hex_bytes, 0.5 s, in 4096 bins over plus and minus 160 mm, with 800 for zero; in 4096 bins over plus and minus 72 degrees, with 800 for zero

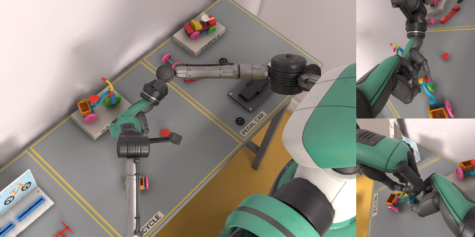R -48 1214 624, 12 61 -79, -99 6 -11, 8, tips 14 30 124, 15 60 126, 7 45 64, -10 43 57, -21 41 52. L -49 1176 618, -2 100 1, 20 2 -98, 0, tips 18 -40 104, 20 -51 106, 6 -44 70, -10 -41 62, -21 -40 56. Base. Camera 1277, 5 86 51, 100 -6 0

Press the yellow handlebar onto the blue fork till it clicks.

800800800800800800FFF80B8277F380C7C77E68008008007F47FF7F87FA8107F17FE8017ED800800800FFF7FD80C805800800800800800800800800800800800800800800800
